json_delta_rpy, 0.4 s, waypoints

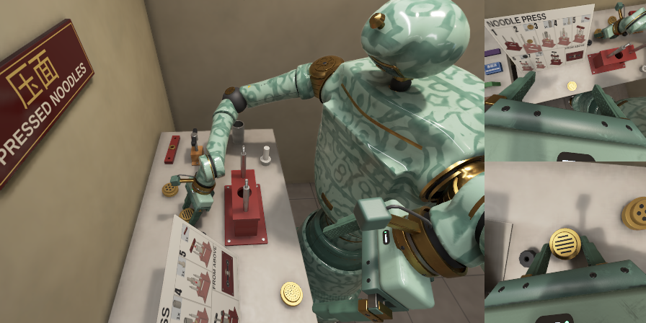R 578 -132 38, 46 6 -89, 13 -99 -1, 58. L 388 248 378, 44 -30 -85, -62 -78 -5, 110. Base. Camera 552 339 734, -22 -66 -71, -95 31 0

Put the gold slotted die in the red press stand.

{"right": {"position": {"x": -0.4, "y": -0.3, "z": 87.9}, "rotation": {"roll": 0.0, "pitch": 0.3, "yaw": 0.0}, "grip": 0.44}, "left": {"position": {"x": -0.4, "y": 0.1, "z": 0.3}, "rotation": {"roll": 0.0, "pitch": -0.1, "yaw": 0.0}}, "base": {"forward": -0.1, "left": -0.2, "turn_left": 0.0}}
